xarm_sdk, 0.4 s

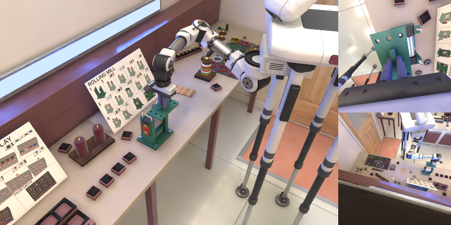R 632 164 241, 0 0 -100, 92 -38 0, 12. Base. Camera 380 1172 1110, 16 -73 -66, -98 -22 0
arm.set_servo_cartesian([631.9, 164.0, 240.7, -180.0, -0.1, 67.5])
arm.set_gripper_position(91)
base.move(0.0, 0.0, 0.0)

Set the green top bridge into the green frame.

arm.set_servo_cartesian([679.3, 141.1, 229.8, -179.6, 0.0, 68.1])
arm.set_gripper_position(3)
base.move(0.1, -0.2, 0.0)
